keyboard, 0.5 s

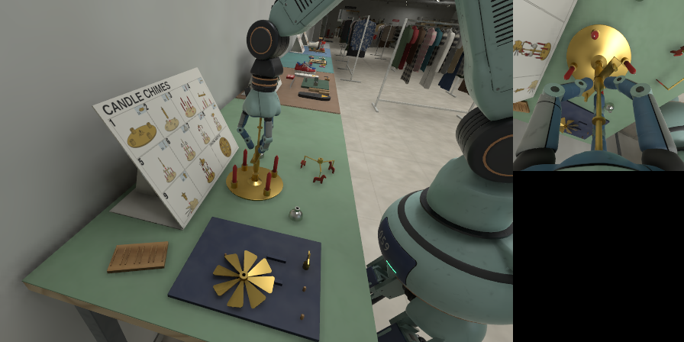R 28 296 582, 0 100 0, 99 0 -11, 21, tips 0 -18 146, 17 9 147, -15 10 146. Base. Camera 423, 4 55 84, 100 -8 0

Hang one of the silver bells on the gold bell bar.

> r88 w1 z2 thumb 0 -1 0 index 1 2 0 middle -2 0 0
